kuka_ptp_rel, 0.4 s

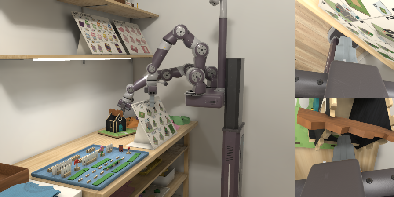R joints -28 82 8 29 -8 42 -69, 645 93 112, 35 8 -93, 91 18 36, 0. L joints 25 -10 47 112 0 31 3, 298 301 252, 0 0 -100, 48 -88 0, 0. Torso joints 806. Base. Camera -447 1951 550, 42 -90 -14, -91 -42 -1

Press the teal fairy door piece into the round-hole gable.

R: PTP_REL {A1 0.02, A2 -3.37, A3 1.49, A4 1.96, A5 -0.45, A6 -0.90, A7 0.33}
L: PTP_REL {A1 0.01, A2 -0.20, A3 0.03, A4 0.21, A5 0.01, A6 -0.09, A7 -0.02}
